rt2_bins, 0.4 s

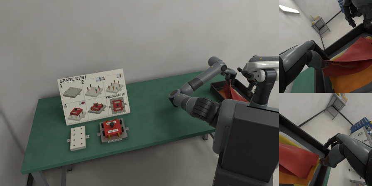R 512 -24 929, -3 7 -100, 61 -79 -7, 19, tips 17 21 124, 26 71 125, 6 44 75, -13 41 67. L 625 121 916, 9 -14 -99, -61 78 -16, 0, tips 15 -38 124, 24 -50 125, 6 -45 64, -14 -42 56. Base. Camera -802 129 1778, 73 36 -58, 41 -91 -6

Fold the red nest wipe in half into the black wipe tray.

0 128 128 128 128 128 128 203 128 128 128 128 128 128 128 128 128 128 128 128 131 122 136 132 130 128 255 128 128 128 128 128 128 128 128 128 128 128 128 128 128 128
